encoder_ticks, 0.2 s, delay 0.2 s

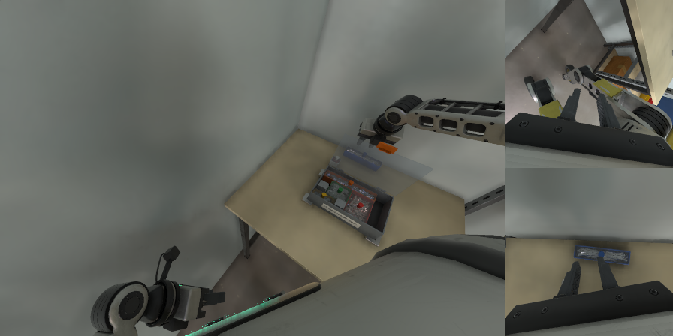R joints 67 83 -89 86 67 -51 -125, 437 -581 907, 33 -28 -90, -66 -75 -1, 32. L joints -34 4 -12 132 31 -95 172, 163 60 816, -9 -56 -82, -37 -75 55, 32. Torso joints 471. Base. Head -18 50. Camera 113 -24 1339, 61 -20 -77, -31 -95 0
2815,2995,1032,3021,2811,1469,626,32,1660,2090,1907,3551,2399,968,4009,32,471,0,0,2048,1843,2620

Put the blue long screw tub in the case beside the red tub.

2750,3014,996,3001,2737,1622,656,32,1660,2090,1906,3551,2399,969,4008,32,471,0,0,2048,1844,2620
